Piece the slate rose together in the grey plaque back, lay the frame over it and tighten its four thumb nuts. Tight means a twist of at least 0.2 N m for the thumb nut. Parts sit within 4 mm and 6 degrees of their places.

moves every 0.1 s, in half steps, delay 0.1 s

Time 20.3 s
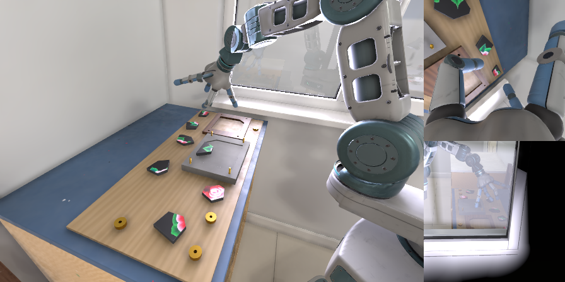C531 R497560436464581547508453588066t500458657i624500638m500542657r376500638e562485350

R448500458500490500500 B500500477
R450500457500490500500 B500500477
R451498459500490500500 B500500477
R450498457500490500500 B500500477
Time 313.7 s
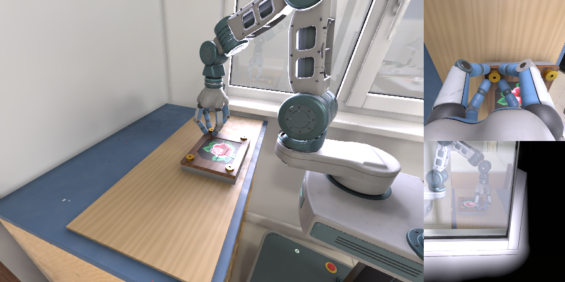C531 R504582411501600501540500408032t500474657i525500657m500525657r475500657e550479371

Rr501500500
Rt500504500i497500500m500496500r504500500
R500500500500502500500
R500500500500504500500t500504500i497500500r504500500
R500500500500512500500t500504500i497500500m500496500r504500500
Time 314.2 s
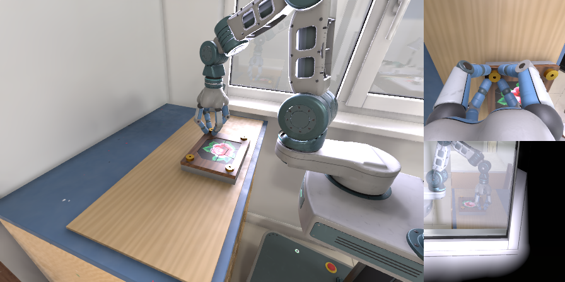C531 R504582411501600501538500408025t500478657i523500657m500522657r479500657e550479371

R500500500500550500500i497500500
R502500499500592500500t500499500i497500500m500501500r500500501e490504487
R502500499500614500500t500502499i498500499m500497498r504500498
R500500500500618500500t500505497i494500497m500492496r509500496
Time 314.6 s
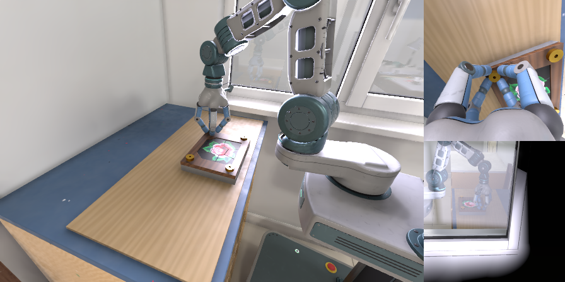C531 R504582411501600500483500401024t500478658i521500657m500521657r479500658e548480369

R501500502500618500500t500509496i490500495m500488495r513500493
R500500500500618500500r512500494
R502498499500618500500
R502498499500618500500
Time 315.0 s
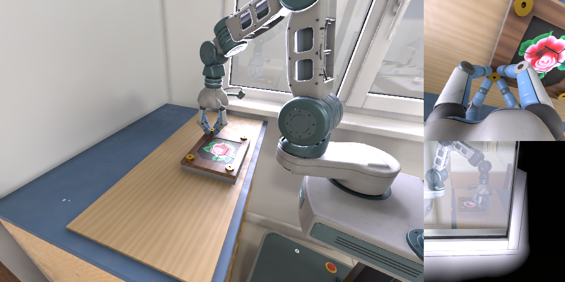C531 R504583412500600500414500449021t500480657i521500657m500520657r481500657e547480367

R502500499502618499500
R502500499502618499500
R500498500500618500500
R500498500500618500500
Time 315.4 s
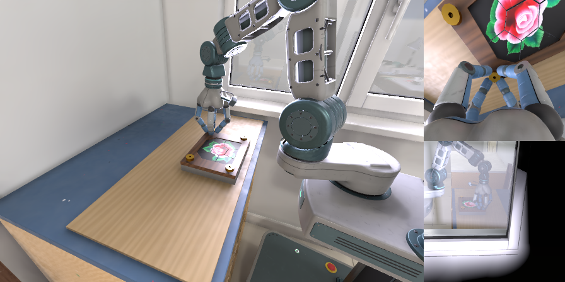C531 R504583412501600500405501532020t500480657i521500656m500520657r481500657e546481366

R500500500501616502500
R499500498501616502500
R499498498500618500500
R500498500500618500500
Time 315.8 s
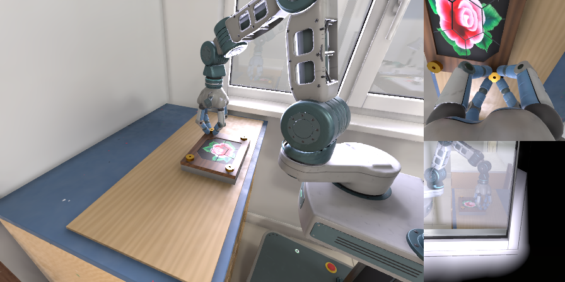C531 R504583412500600500453500588020t500480657i521500656m500520657r481500657e545481365

R500500500500618500500e494506487
R500500500501618502500
R500498500502618499500
R500500500500616500500
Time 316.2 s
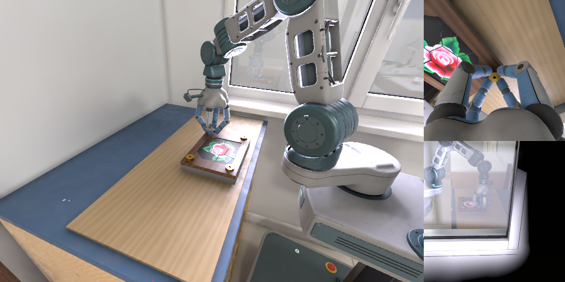C531 R504583411501600500546500589020t500480657i521500656m500520657r481500657e544483363

R498500501501618502500
R500498500503618501500
R498500501502618499500
R498500501500618500500
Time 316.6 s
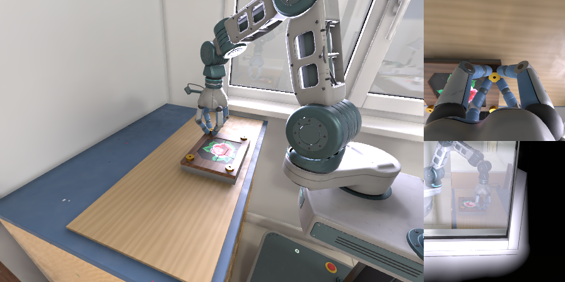C531 R504583411501600500594499533020t500480657i521500656m500520657r481500657e544483362

R500498500501618502500
R500500500501610502500
R501500502500570500500
hold
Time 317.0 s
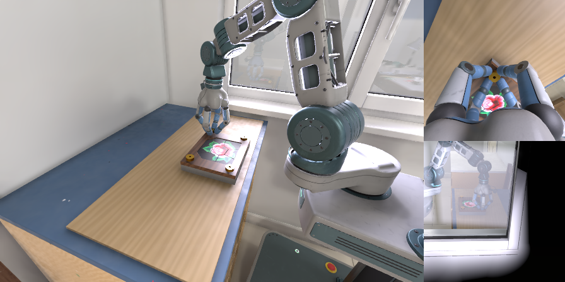C531 R504583411500600500588500452020t500480657i521500656m500520657r481500657e543484361

hold
hold
R501498502t500504499i495500498m500495498r506500498
R501498502500490500500t500501500i501500500m500501500r501500500
R501498502500450500500t500498500i502500500m500502500r498500500
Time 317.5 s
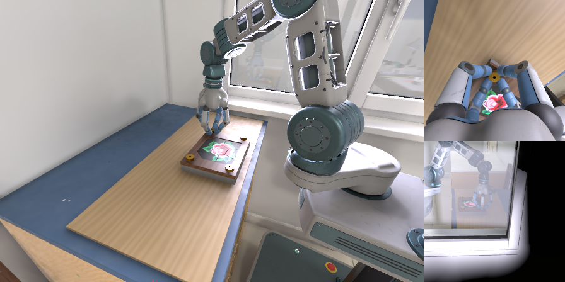C531 R504583411501600500588500453022t500480657i521500657m500520657r480500658e543484362

R500498500500406500500t500497500i504500500m500503500r497500500
R500498500500386500500i502500500r498500499
R500500500500382500500t500498500
R500500500500382500500m500502500r498500500
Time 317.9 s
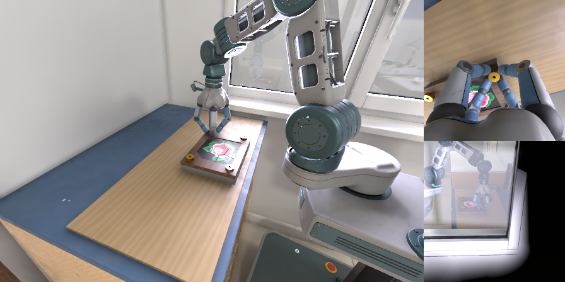C531 R504582412500600500599500516027t500477657i524500657m500523657r477500657e544483362

R500500500499382498500t500499500i501500500r498500500e500500500
R500500500499382498500t500499500i501500501r498500500
R499500498498382501500t500499500m500501500
R500500500498382501500t500499500
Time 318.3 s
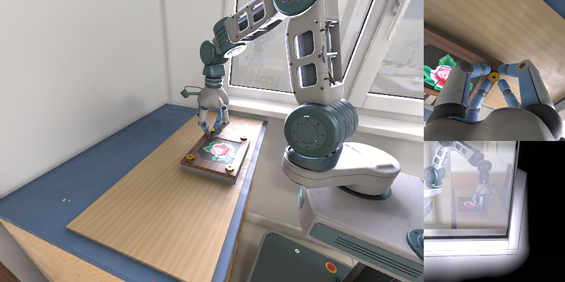C531 R504582411500600500542500591030t500475657i525500657m500525657r475500657e544482363

R503500501500382500500i501500500
R500500500499382498500
R500500500499382498500
R500500500500382500500
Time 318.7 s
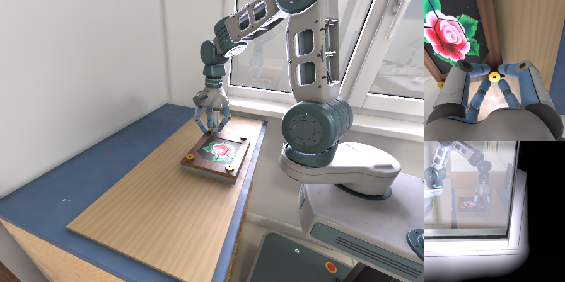C531 R504582412501600500468500595031t500475657i525500657m500525657r475500657e545482364

R500500500500382500500e500500500
R500500500500382500500
R500500500499384498500
R501500502499384498500
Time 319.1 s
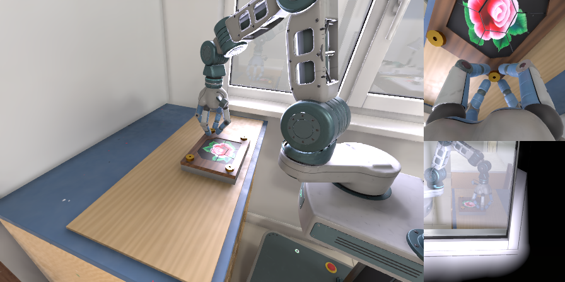C531 R504582411500600500407500537031t500475657i525500657m500525657r475500657e545481364

R500500500500382500500
R499500498500382500500
R500500500500382500500
R500500500499382498500
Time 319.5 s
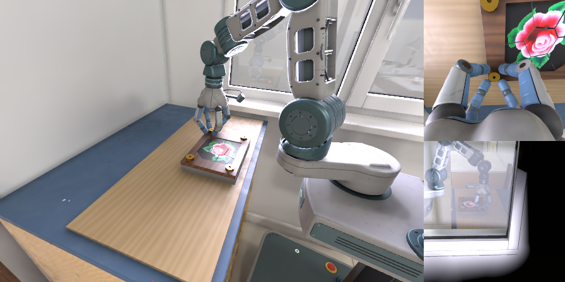C531 R504582412500600500417500445031t500475657i525500657m500525657r475500657e547480367

R500498500499382498500
R500498500500382500500
R500500500498382501500e505498506
R500500500500382500500
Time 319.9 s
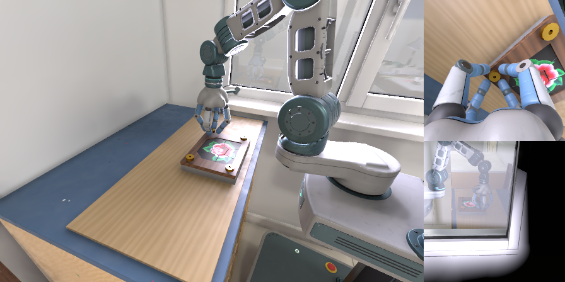C531 R504582412500600500488500401031t500475657i525500657m500525657r475500657e548480369

R500500500500390500500
R501500502500430500500
hold
R499500498
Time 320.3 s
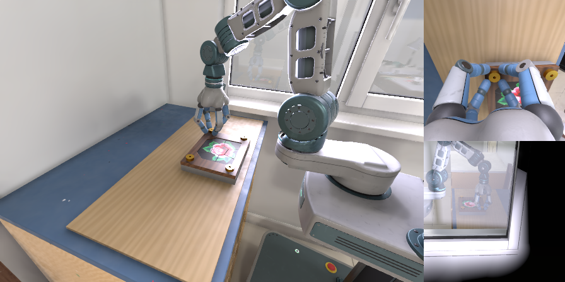C531 R504582412500600500540500408031t500475657i525500657m500525657r475500657e549479370

hold
Rt500504500i495500500m500496500r504500500
R500500500500502500500
R500500500500504500500t500505500i495500500m500496500r504500500
R502500499500504500500t500502500i499500500m500498500r502500500
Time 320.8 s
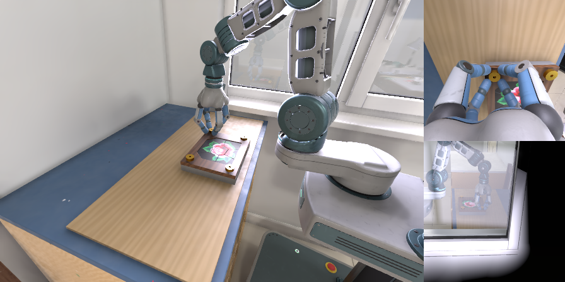C531 R504582411500600500539500408025t500478657i522500657m500522657r478500657e549479370

R502502499500512500500t500502499i496500498m500496498r504500498
R500502500500550500500t500503498i493500497m500493497r506500497
R500500500500592500500i495500498m500496498r505500498
R500500500500614500500i495500498m500495498r505500498
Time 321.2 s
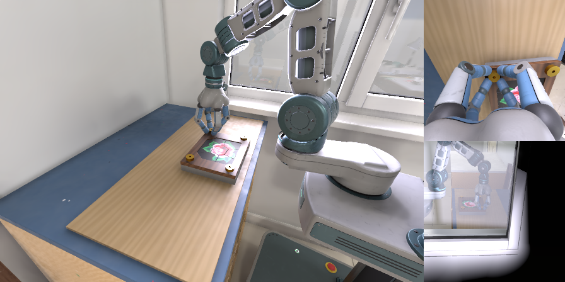C531 R504583411500600500515500401022t500480657i520500657m500520657r480500657e549479369

R500500500500618500500t500504498i494500497m500494497r506500497
R500500500500618500500i493500497m500493497r508500497
R500500500500618500500t500505498i492500496m500492496r509500496
R500500500500618500500t500506498i490500496m500491496r510500496
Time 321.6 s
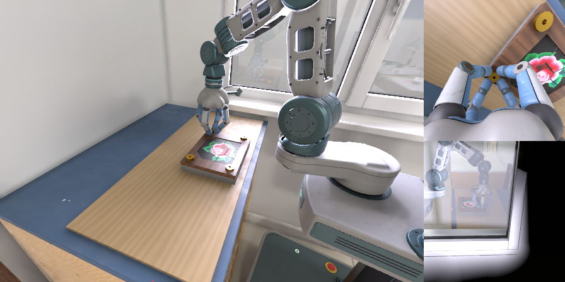C531 R504583411500600500443500418021t500480656i520500657m500520656r480500657e547480368

R500500500500618500500
R500498500502618499500
R500500500500618500500t500505497e492506486
R500500500500618500500i491500495
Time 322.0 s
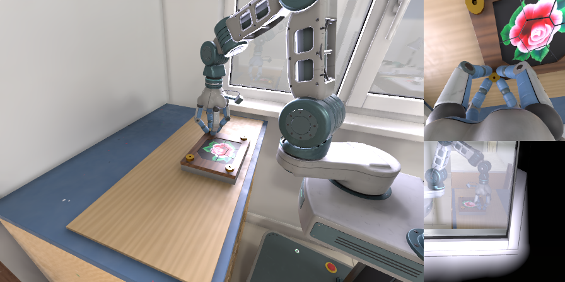C531 R504583411501600500400501501020t500480657i519500657m500520656r480500657e546481365

R500500500500618500500
R501500502500618500500
R502498499500618500500
R500498500500618500500
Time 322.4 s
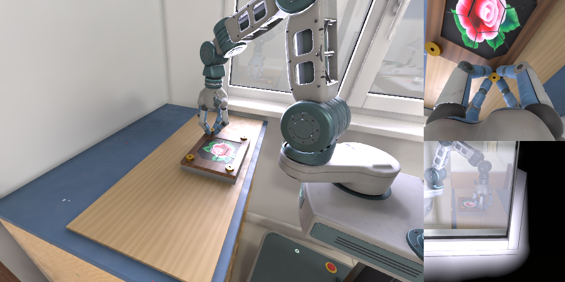C531 R504583411501600500428501569020t500480656i520500656m500520656r480500657e545482364

R500500500500618500500
R502500499503618501500
R502500499503618501500
R500498500500618500500
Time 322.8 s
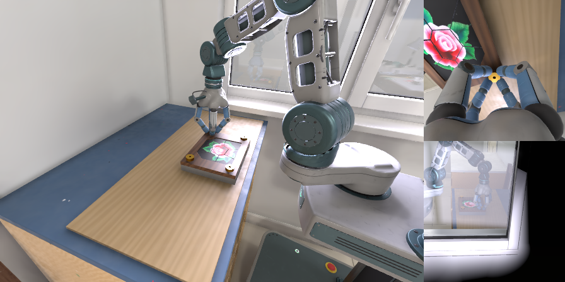C531 R504583411501600501517499599020t500480656i520500656m500520656r480500657e544482363

R500500500498618501500
R500500500500618500500
R500498500503618501500
R500500500503618501500
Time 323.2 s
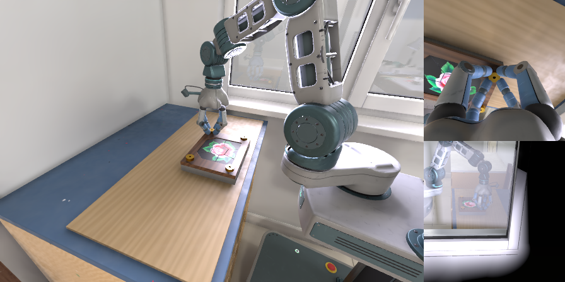C531 R504583411501600500586499551020t500480656i520500656m500520656r480500657e544483362

R500500500501618502500
R500500500500618500500
R500500500500610500500
R500500500500570500500
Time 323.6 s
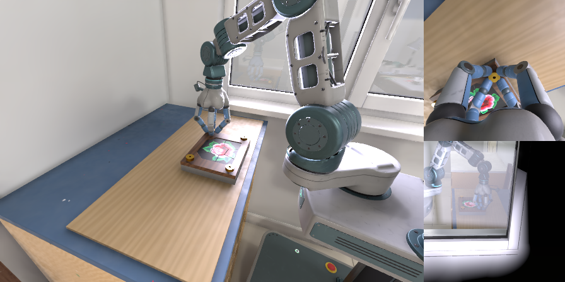C531 R504583411501600500595499468020t500480656i520500656m500520656r480500657e543484362

hold
Rt500504499i493499497m500493497r508499496
Rt500503499i495499498m500495498r506499497
Rt500502499i496499498m500496498r505499497
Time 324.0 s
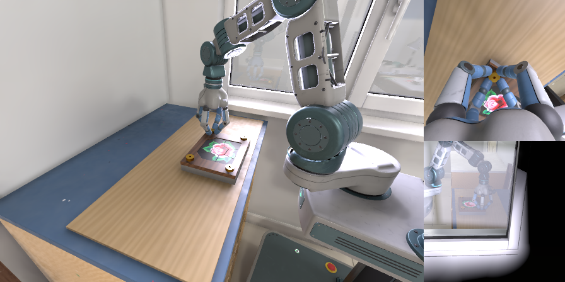C531 R504583411501600500586499449021t500480656i520500656m500520656r480500657e543484362

R500498500t500501499i498500499m500499499r502500499
R500498500500490500500t500499500i501500500m500501500r499500500
R500498500500450500500t500498500i502500500m500502500r498500500
R500498500500406500500e500502496
R500498500500386500500
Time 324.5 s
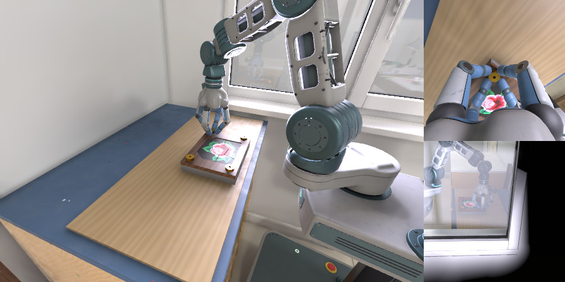C531 R504583412501600500596499472025t500478656i522500657m500522657r478500657e543484362

R502498499500382500500
R501500502500382500500t500499500i501500500m500501500r498500500
R501500502500382500500
R499500498500380500500m500501500
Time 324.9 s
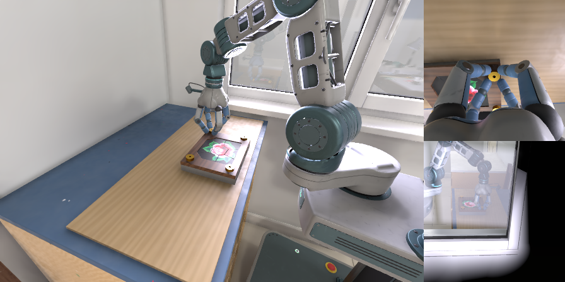C531 R504582412500600500584499555026t500477656i523500657m500523656r477500657e544483362

R500500500499382498500t500499501i502500501m500502501r499500501
R500500500499382498500r499500501
R500500500497382499500t500499501m500502501
R500500500498382501500t500499500i501500500r499500500
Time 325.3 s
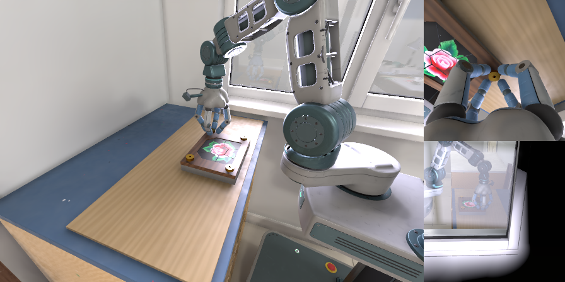C531 R504582411501600500512499599029t500476657i524500657m500524657r475500657e544482363

R500500500500382500500i501500500
R500500500500382500500t500499500e500498500
R500500500500382500500
R500500500499382498500
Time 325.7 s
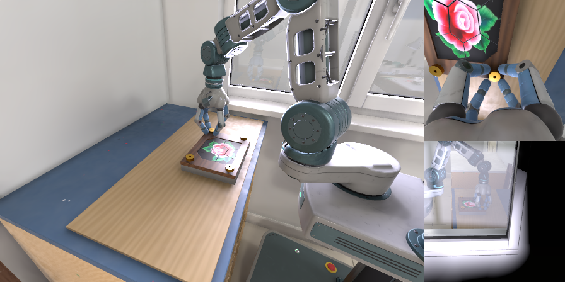C531 R504582411500600500432500574031t500475657i525500657m500525657r475500657e545481364

R501500502499382498500
R500500500500382500500
R500500500500382500500
R500500500500382500500
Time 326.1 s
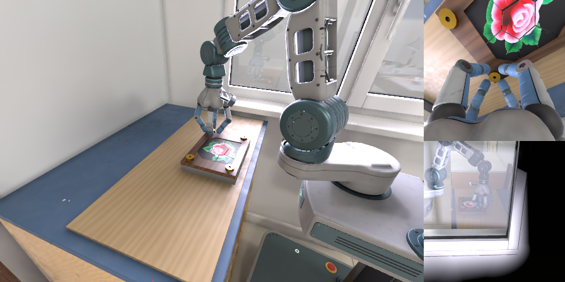C531 R504583411500600500400500507031t500475657i525500657m500525657r475500657e546481365

R500500500499382498500
R500500500499382498500
R500500500500382500500e504498505
R500498500500382500500
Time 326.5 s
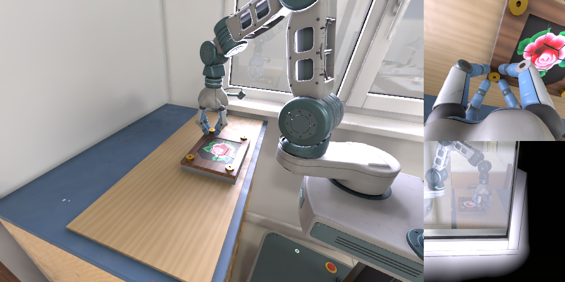C531 R504583412501600500439501421031t500475657i525500657m500525657r475500657e547480368

R500498500500382500500
R500500500500382500500
R500500500500390500500
R500500500500430500500
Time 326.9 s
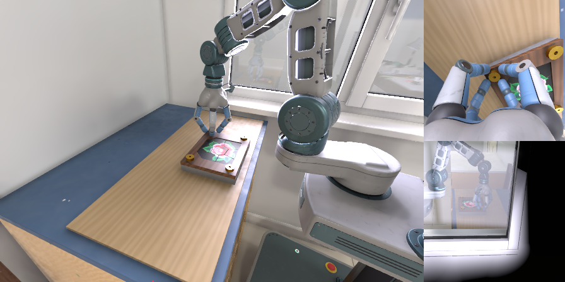C531 R504582412500600500510500400031t500475657i525500657m500525657r475500657e549479369

R500500500500472500500
hold
R500500500
Rt500505500i495500500m500495500r505500500
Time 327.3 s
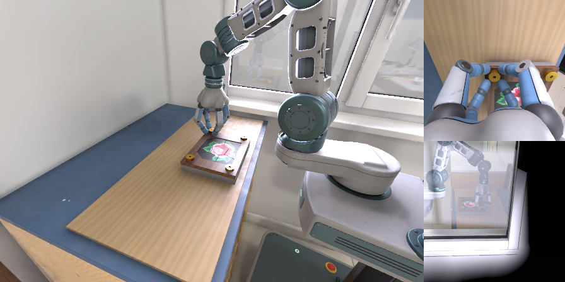C531 R504582411500600501541500409031t500475657i525500657m500525657r475500657e550479370

R500500500500504500500
R500500500t500505500i495500500m500495500
R500500500500504500500t500501499i498500499m500498499
R500502500500512500500t500504498i494500497m500494497r506500497
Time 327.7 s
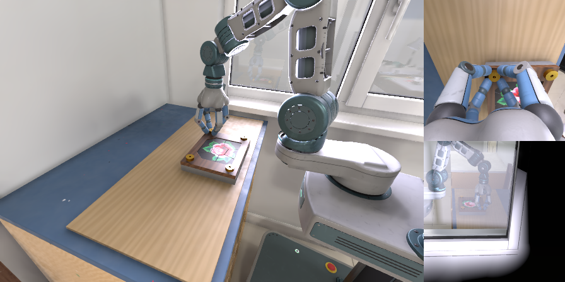C531 R504582412500600501539500408023t500479657i521500658m500521658r479500658e549479370

R500502500500550500500t500506497i490500495m500489495r510500495
R500500500500592500500t500507497i489500495m500488495r511500495
R500500500500614500500m500489495
R500500500500618500500e489504485
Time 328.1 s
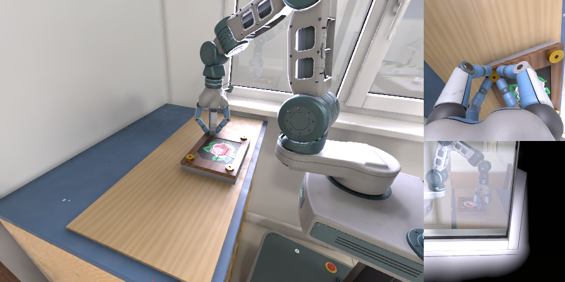C531 R504583411501600500484500401020t500480657i520500657m500519657r480500657e548480369

R500500500500618500500
R500500500500618500500
R500500500500618500500
R500500500500620500500
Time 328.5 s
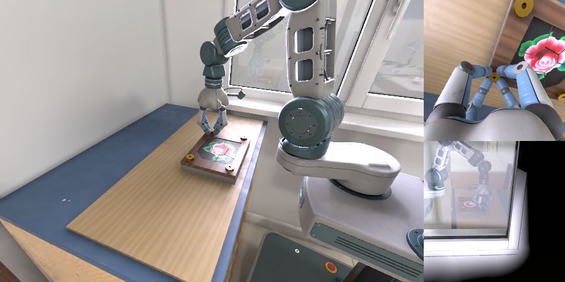C531 R504583411500600500414500449020t500480657i520500657m500519657r480500657e546480367

R500500500500618500500
R500500500500618500500
R500500500502618499500
R500500500500618500500
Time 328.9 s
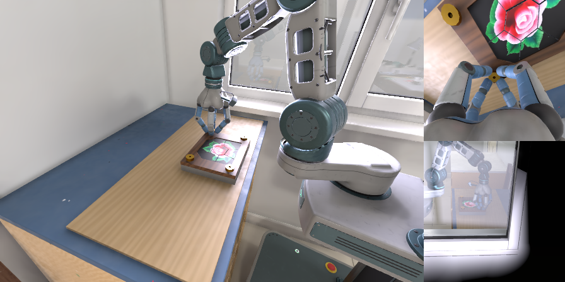C531 R504583411501600500405501532020t500480657i519500657m500519657r480500657e545481365

R500500500501618502500
R500500500501618502500
R500500500500618500500
R500500500500618500500
